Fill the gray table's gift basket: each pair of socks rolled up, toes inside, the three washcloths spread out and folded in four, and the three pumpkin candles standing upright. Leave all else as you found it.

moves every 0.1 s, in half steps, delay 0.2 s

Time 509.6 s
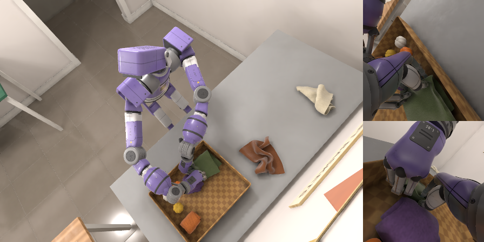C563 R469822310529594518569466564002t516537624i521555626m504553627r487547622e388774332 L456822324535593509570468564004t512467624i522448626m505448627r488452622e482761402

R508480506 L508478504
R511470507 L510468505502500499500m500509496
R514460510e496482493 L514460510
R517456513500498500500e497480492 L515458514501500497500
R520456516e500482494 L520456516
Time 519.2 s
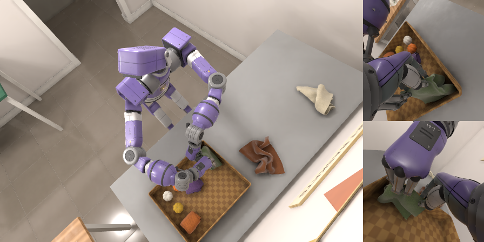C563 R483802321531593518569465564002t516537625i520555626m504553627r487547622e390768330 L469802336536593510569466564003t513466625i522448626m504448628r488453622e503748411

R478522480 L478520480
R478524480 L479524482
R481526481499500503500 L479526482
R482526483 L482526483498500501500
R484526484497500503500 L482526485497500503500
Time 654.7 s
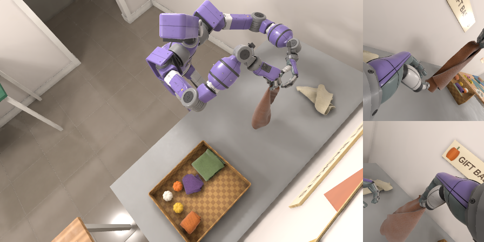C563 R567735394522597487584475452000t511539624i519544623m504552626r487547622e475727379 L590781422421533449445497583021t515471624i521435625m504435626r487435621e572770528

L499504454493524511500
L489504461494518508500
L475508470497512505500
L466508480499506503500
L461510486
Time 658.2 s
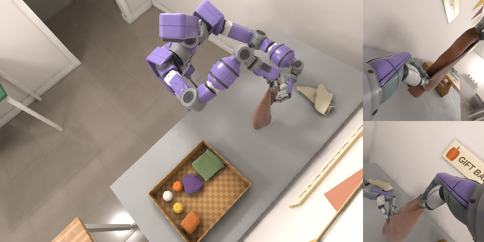C563 R567735394522597487584475452000t511539624i519544623m504553626r487547622e475727379 L576784403407520469469500595000t515460625i522448626m503450626r487453622e569774500

hold
hold
hold
hold
hold
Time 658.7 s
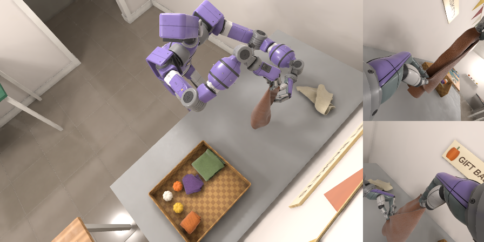C563 R567735394522597487584475452000t511539624i519544623m504552626r487547622e475727379 L576784403407520469469500595000t515460625i522448626m503450626r487453622e569774500

hold
hold
hold
hold
hold
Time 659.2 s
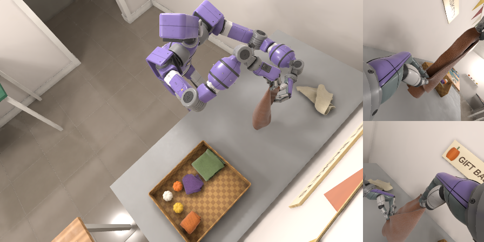C563 R567735394522597487584475452000t511539624i519544623m504553626r487547622e475727379 L576784403407520469469500595000t515460625i522448626m503450626r487453622e569774500

hold
L500498500499500498500
R497500499500502500500 L503496501501500496500
R496502495500504500500 L506490506503500491500
R492506490501508502500 L508484512506500485500
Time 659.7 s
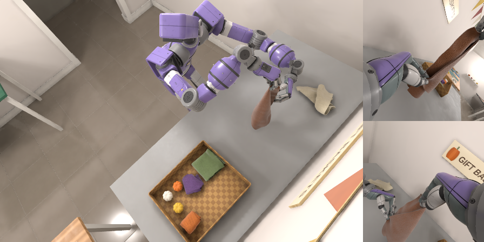C563 R567735394522597487584475452000t511539624i519544623m504553626r487547622e475727379 L576784403407521469469500595000t515460625i522448626m503450626r487453622e569774500

R489510485503512503500 L512476517508500478500
R487510481503514503500 L516468522509500472500
R487512479501516504500 L517462524510500467500
R485512480501516504500 L517462526512500466500
R484512478504516505500 L519462525511500465500
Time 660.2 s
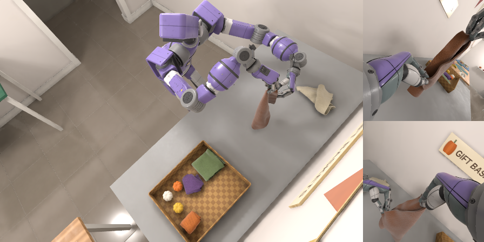C563 R564737390519597487580477444000t511539624i519544623m504553626r487547622e475728378 L579779407413539471469500595000t515460625i522448626m503450626r487453622e572769504

R484512478504516505500 L519462525511500465500
R485514480504516505500 L514464523511502465500e511448521
R485514482504516505500 L511464520511502465500
R488514483504514505500 L509464514510504467500
R490514482504514505500 L507466508510504467500
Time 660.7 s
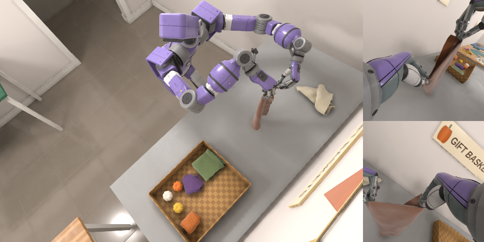C563 R560740385513598488571482432000t511538624i519543623m504553626r487547622e474728377 L584770413430567477469500595000t515460625i522448626m503451626r487453622e576756511

R490512482506512504500 L503466503509506465500
R490512484506512504500 L501466502509506463500
R491512486506512504500e496494499 L498466501509506463500
R491514486506512506500e498494501 L501468502509506465500
R491512486506512506500 L501468502507506466500
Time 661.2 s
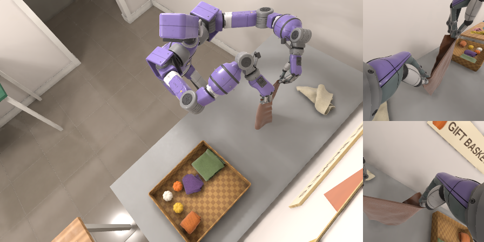C563 R557744381508599491564488424000t511538624i519543623m504553626r487547622e473729377 L586762415453587486473501596000t515459625i523448626m503451626r487453622e577746511

R489514487506512506500 L500468500509508465500
R491510486506512504500 L498468501509508465500e496458493
R490512484506512504500 L498470501507506466500
R491512486506510504500 L501472502506504468500
R492512488504508505500 L501478502507504472500i497516493
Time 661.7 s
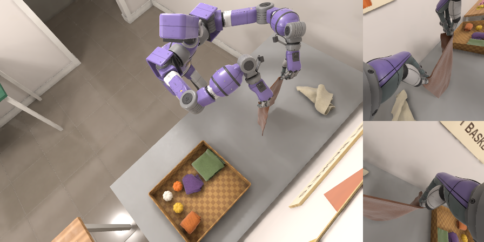C563 R555747378503600497555496417000t511538624i519543623m504553626r487547622e473729377 L586754416482598495480501598000t516459625i523447626m503451626r487453622e576736509

R492508490503506503500 L503484503506504481500
R495504491501504502500 L503490503504502488500
R496502493t505523491 L503496503
hold
R497500497500500500500 L503502503500500500500
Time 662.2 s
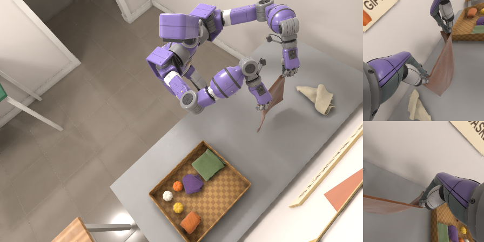C563 R553749376500600500550500413000t512538624i519543623m504552626r487547622e474730377 L587749416500600500482500598000t516458625i524445627m503451626r487453622e575730508

hold
hold
hold
hold
hold
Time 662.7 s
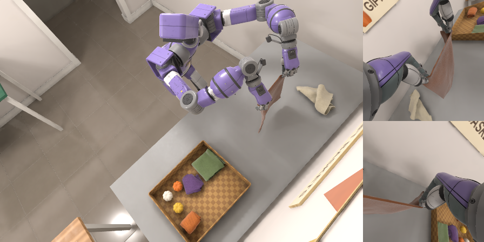C563 R553750376501600500550500413000t512538624i519543623m504552626r487547622e473730377 L587749416501600500482500598000t516458625i524445627m503451626r487453622e575730508

hold
hold
hold
hold
hold
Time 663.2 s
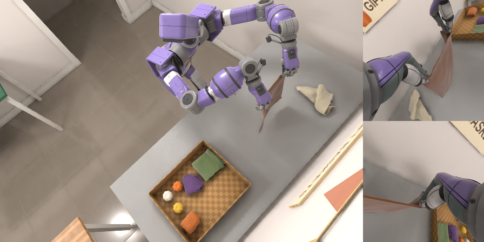C563 R553750376501600500550500413000t512538624i519543623m504552626r487547622e473730377 L587749416501600500482500598000t516458625i524445627m503451626r487453622e575730508

hold
hold
hold
hold
hold
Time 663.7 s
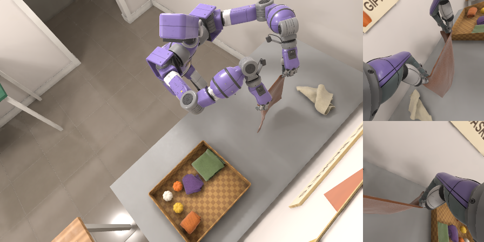C563 R553750376501600500550500413000t512538624i519543623m504552626r487547622e473730377 L587749416501600500482500598000t516458625i524445627m503451626r487453622e575730508

hold
hold
hold
hold
hold
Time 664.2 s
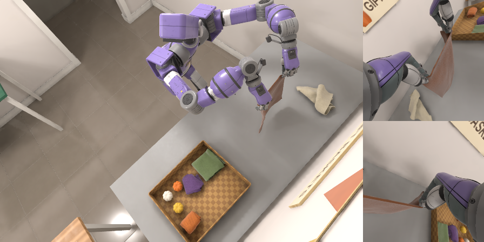C563 R553750376501600500550500413000t512538624i519543623m504552626r487547622e473730377 L587749416501600500482500598000t516458625i524445627m503451626r487453622e575730508

hold
hold
hold
hold
hold
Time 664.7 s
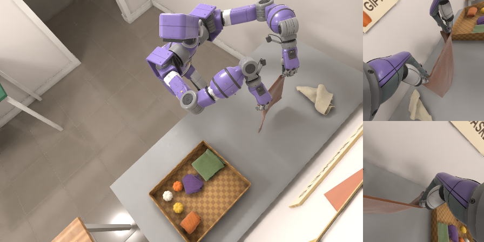C563 R553750376501600500550500413000t512538624i519543623m504552626r487547622e473730377 L587749416501600500482500598000t516458625i524445627m503451626r487453622e575730508

R499504498502496499500 L499496498498496501500
R501510502504494494500 L494488494496492499500
R501518508507488489500 L484478484494484500500
R502524512509484484500t505522491 L476470479491478499500
R503526514513484483500t505514494i502499499m500497498r500505500 L470464474491476499500
R499526511513486483500t504500499i502511502m500507499r500513500 L473468477491476499500
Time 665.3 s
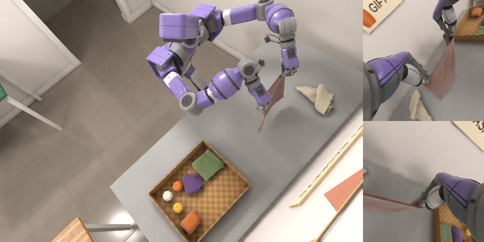C563 R554751377504600503553500415000t511538624i519543623m504552626r487547622e472732376 L585747414501600497476503597000t516458625i523446627m503451626r487453622e575729507

R497522503513488483500t504489500i501521502m500513499r500515500 L479474482491478499500
R493518498513492483500t504487501i501520502m500514500r501510499 L484480489493482498500
R489514493513494483500i501516501m500511500r500509500 L485480492495484497500e494480494
R487514492514496485500t500499500i501506500m501503500r500503500 L487482494495484497500e493476498
R484516491514498485500t499500500i500503499r500503500 L490486495496484499500e494484496
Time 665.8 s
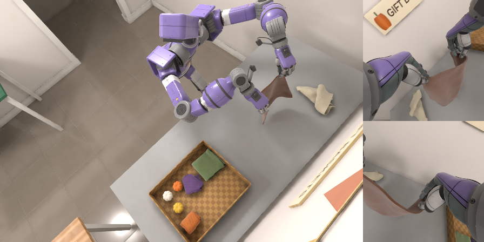C563 R554757379519597515562500422017t515530624i521560625m504565625r487562622e463742371 L579740409504599490457510590000t516458625i523446627m503451626r487453622e574724504

R482522489515498482500i499500500m500498500 L492488494497486503500
R476532485518496479500 L494492496498490507500
R473536482521496476500t499503500m500501500r500497500 L497490497498492511500
R468544481523496475500t498508498i500497499m500499500 L499492498498494513500
R468544481523496475500t497510498i500495499m500498500r500497500 L502492499498494513500
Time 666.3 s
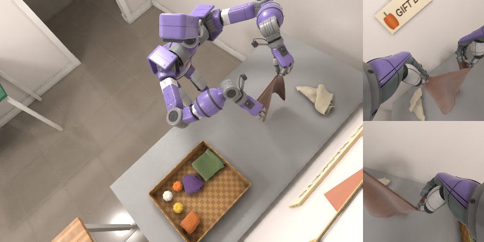C563 R550762377533590529565500424022t517529624i521566625m504567625r488566621e451750368 L577736407504599488446512583000t516458625i523446627m503451626r487453622e572721502

R468548479525496475500t494505499i500496499r500498500 L502492499497494516500
R468546481525496473500t494498501i500501500r500498500e419530510 L502492499497494516500
R468548479523498475500t493495502r500497500 L503492501499494515500
R468550479523498475500t492492503i500503501 L503490501499494515500
R470548481523496475500t497488502i499504501m501501500r500505500 L502494499499494515500
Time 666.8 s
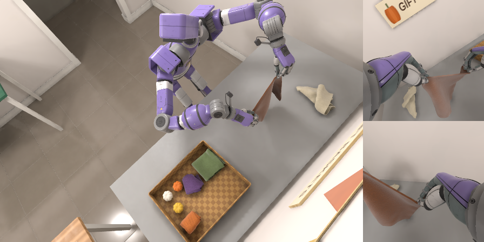C563 R544771374551572548568501426003t523543621i521560624m504563624r488562621e430761368 L576735406492599486441507580000t516457625i524446627m503451626r487453622e572721501

R472546480520498478500i499502501m501502501 L502492499498494513500
R480532486514500485500 L502494499497496509500
R492514494t500498500
Ri500499500
hold
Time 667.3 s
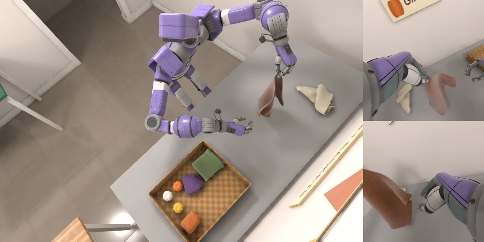C563 R537781370562551560569500428023t515528624i521566626m504566626r488566621e417766372 L575734406481597484436501577000t516457625i523446627m503450626r487453622e572721500

R500500500 L500500500
hold
hold
hold
hold
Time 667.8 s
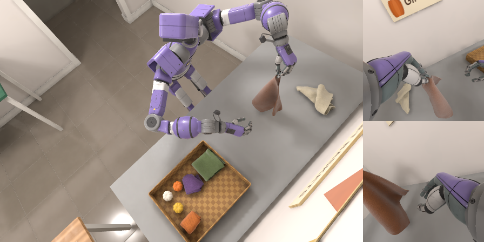C563 R537781370562550560569500428023t515528624i521566626m504566626r488566621e416766372 L575734406481597483436501577000t516457625i523446627m503450626r487453622e572721500

hold
hold
hold
hold
hold
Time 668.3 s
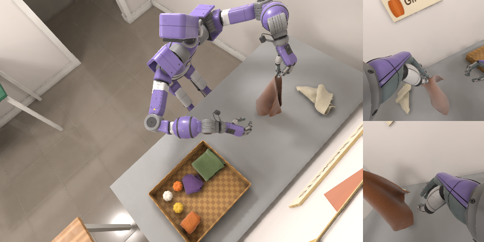C563 R537781370562550560569500428023t515528624i521566626m504566626r488566621e416766372 L575734406481597483436501577000t516457625i523446627m503450626r487453622e572721500

hold
hold
hold
hold
hold
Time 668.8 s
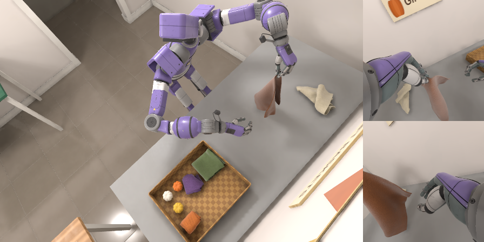C563 R537781370562550560569500428023t515528624i521566626m504566626r488566621e416766372 L575734406481597483436501577000t516457625i523446627m503450626r487453622e572721500

hold
hold
hold
hold
hold
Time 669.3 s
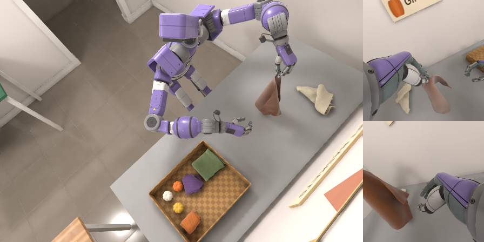C563 R537781370562550560569500428023t515528624i521566626m504566626r488566621e416766372 L575734406481597483436501577000t516457625i523446627m503450626r487453622e572721500

hold
hold
hold
hold
hold
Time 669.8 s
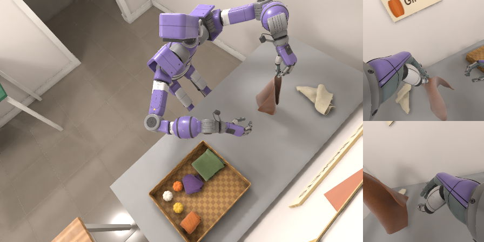C563 R537781370562550560569500428023t515528624i521566626m504566626r488566621e416766372 L575734406481597483436501577000t516457625i523446627m503450626r487453622e572721500

hold
hold
hold
hold
hold
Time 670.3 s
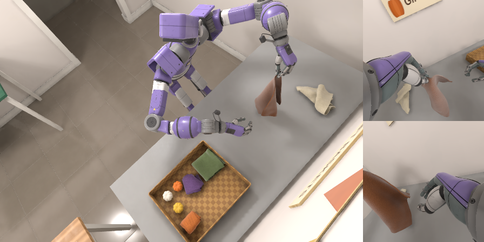C563 R537781370562550560569500428023t515528624i521566626m504566626r488566621e416766372 L575734406481597483436501577000t516457625i523446627m503450626r487453622e572721500

hold
hold
hold
hold
hold
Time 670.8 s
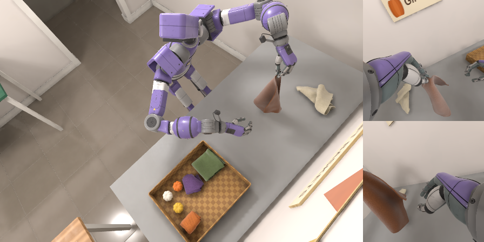C563 R537781370562550560569500428023t515528624i521566626m504566626r488566621e416766372 L575734406481597483436501577000t516457625i523446627m503450626r487453622e572721500

hold
hold
hold
hold
hold
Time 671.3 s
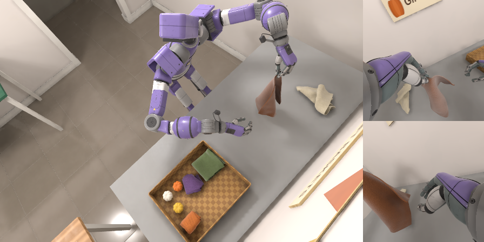C563 R537781370562550560569500428023t515528624i521566626m504566626r488566621e416766372 L575734406481597483436501577000t516457625i523446627m503450626r487453622e572721500

hold
hold
hold
hold
hold
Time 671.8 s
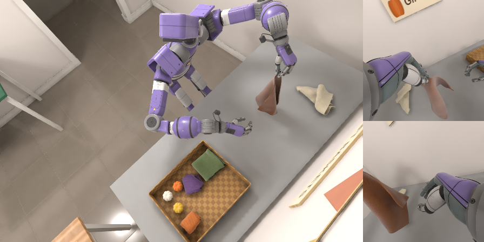C563 R537781370562550560569500428023t515528624i521566626m504566626r488566621e416766372 L575734406481597483436501577000t516457625i523446627m503450626r487453622e572721500

hold
hold
hold
hold
hold
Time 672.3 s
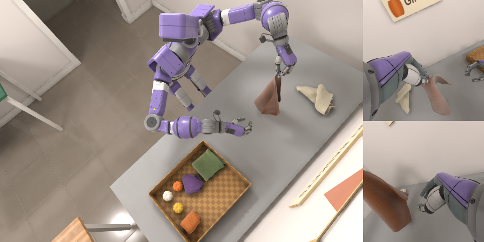C563 R537781370562550560569500428023t515528624i521566626m504566626r488566621e416766372 L575734406481597483436501577000t516457625i523446627m503450626r487453622e572721500

hold
hold
hold
hold
hold
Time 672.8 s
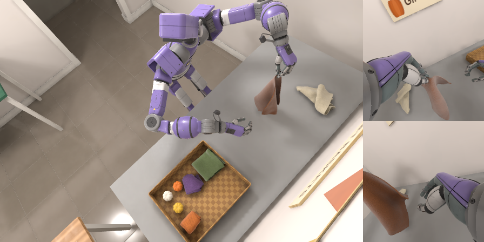C563 R537781370562550560569500428023t515528624i521566626m504566626r488566621e416766372 L575734406481597483436501577000t516457625i523446627m503450626r487453622e572721500

hold
hold
hold
hold
hold
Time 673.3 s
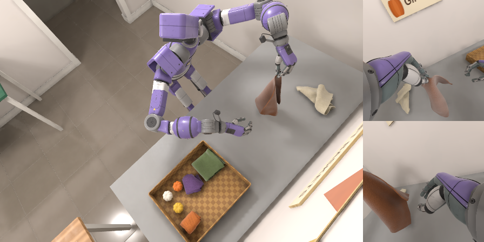C563 R537781370562550560569500428023t515528624i521566626m504566626r488566621e416766372 L575734406481597483436501577000t516457625i523446627m503450626r487453622e572721500

hold
hold
hold
hold
hold
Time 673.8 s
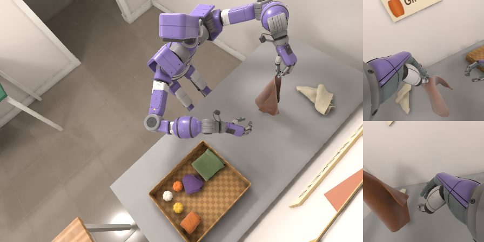C563 R537781370562550560569500428023t515528624i521566626m504566626r488566621e416766372 L575734406481597483436501577000t516457625i523446627m503450626r487453622e572721500

hold
hold
hold
hold
hold
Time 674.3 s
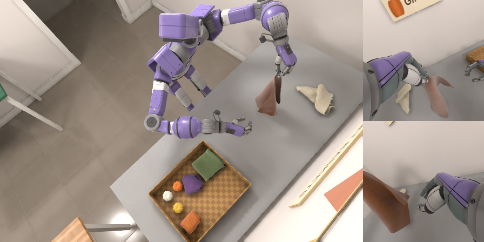C563 R537781370562550560569500428023t515528624i521566626m504566626r488566621e416766372 L575734406481597483436501577000t516457625i523446627m503450626r487453622e572721500

hold
hold
hold
hold
hold
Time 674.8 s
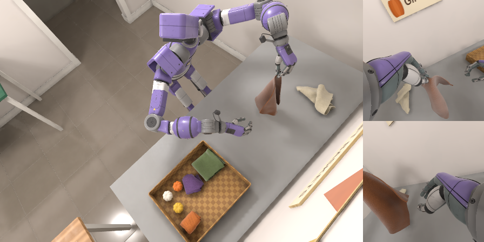C563 R537781370562550560569500428023t515528624i521566626m504566626r488566621e416766372 L575734406481597483436501577000t516457625i523446627m503450626r487453622e572721500

hold
hold
hold
hold
hold
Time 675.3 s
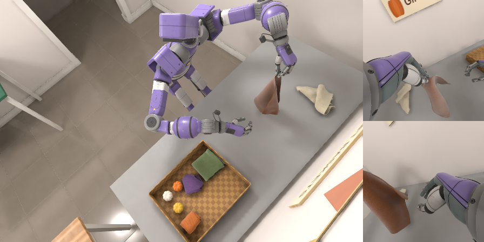C563 R537781370562550560569500428023t515528624i521566626m504566626r488566621e416766372 L575734406481597483436501577000t516457625i523446627m503450626r487453622e572721500

hold
hold
hold
hold
hold
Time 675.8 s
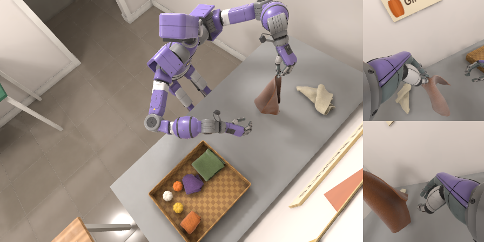C563 R537781370562550560569500428023t515528624i521566626m504566626r488566621e416766372 L575734406481597483436501577000t516457625i523446627m503450626r487453622e572721500

hold
hold
hold
hold
hold
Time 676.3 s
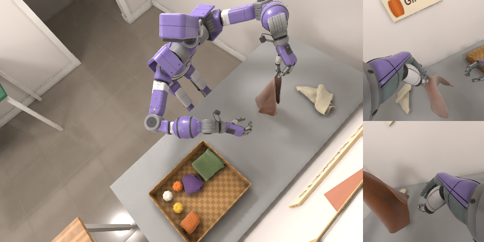C563 R537781370562550560569500428023t515528624i521566626m504566626r488566621e416766372 L575734406481597483436501577000t516457625i523446627m503450626r487453622e572721500

hold
hold
hold
hold
hold
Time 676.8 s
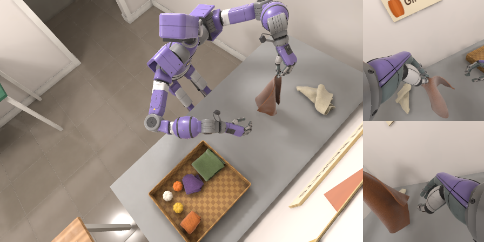C563 R537781370562550560569500428023t515528624i521566626m504566626r488566621e416766372 L575734406481597483436501577000t516457625i523446627m503450626r487453622e572721500

hold
hold
hold
hold
hold
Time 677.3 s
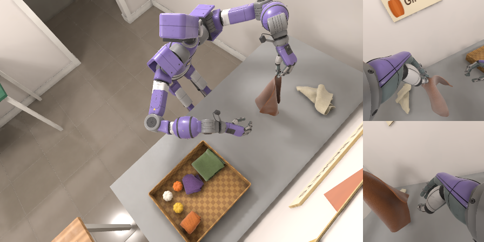C563 R537781370562550560569500428023t515528624i521566626m504566626r488566621e416766372 L575734406481597483436501577000t516457625i523446627m503450626r487453622e572721500

hold
hold
hold
hold
hold
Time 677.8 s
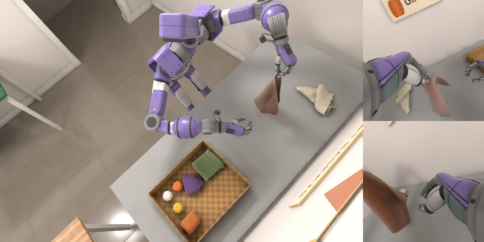C563 R537781370562550560569500428023t515528624i521566626m504566626r488566621e416766372 L575734406481597483436501577000t516457625i523446627m503450626r487453622e572721500

hold
hold
hold
hold
hold
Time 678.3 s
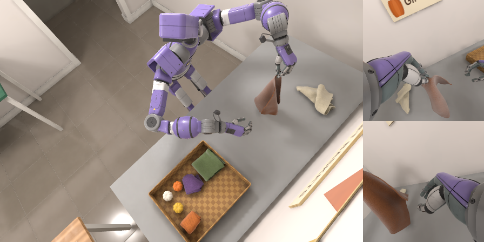C563 R537781370562550560569500428023t515528624i521566626m504566626r488566621e416766372 L575734406481597483436501577000t516457625i523446627m503450626r487453622e572721500

hold
hold
hold
hold
hold
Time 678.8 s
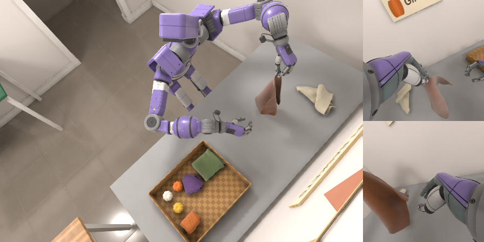C563 R537781370562550560569500428023t515528624i521566626m504566626r488566621e416766372 L575734406481597483436501577000t516457625i523446627m503450626r487453622e572721500

hold
hold
hold
hold
hold
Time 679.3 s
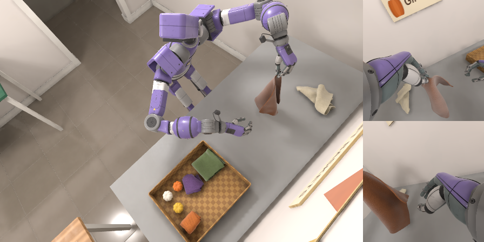C563 R537781370562550560569500428023t515528624i521566626m504566626r488566621e416766372 L575734406481597483436501577000t516457625i523446627m503450626r487453622e572721500

hold
hold
hold
hold
R501500504501504497500t500501501i500499500m500499500r500499500
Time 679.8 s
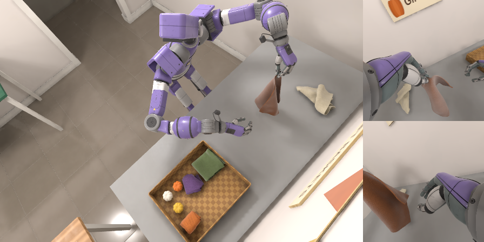C563 R537781370562550560569500428023t515528624i521566626m504566626r488566621e416766372 L575734406481597483436501577000t516457625i523446627m503450626r487453622e572721500

R503502508501510497500
R505504515503518495500t500501500
R508504523504524492500
R508502529505526490500
R510502530506530487500
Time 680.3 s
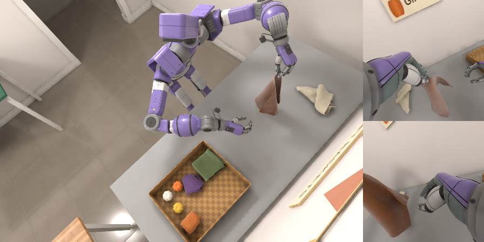C563 R538782372569548555562500422021t515529625i521565626m504565626r488565621e415767373 L575734406481597484436501577000t516457625i523446627m503450626r487453622e572721500

R512502530506532487500
R511502528505532490500
R511502526505530490500
R511502528504530488500
R517504524505528490500e539568540
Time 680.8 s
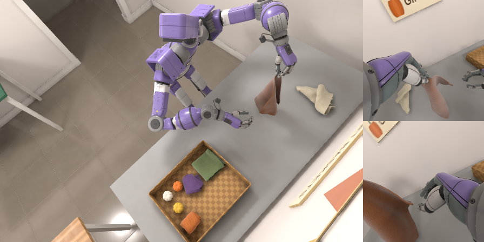C563 R541782378585538536540499408021t515529624i521565626m504565626r488565621e417781378 L575734406481597484436501577000t516457625i523446627m503450626r487453622e572721500

R523506524504522492500
R534510520503514495500
R541514516501508497500
R542514511
R539514508
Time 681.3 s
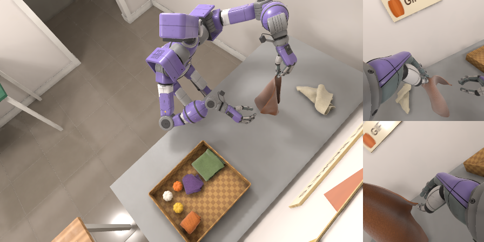C563 R547784384593531520521500402021t515529624i521565626m504565626r488565621e427797388 L575734406481597484436501577000t516457625i523446627m503450626r487453622e572721500

R532512506
R527510506
R520506504
R514504504
hold
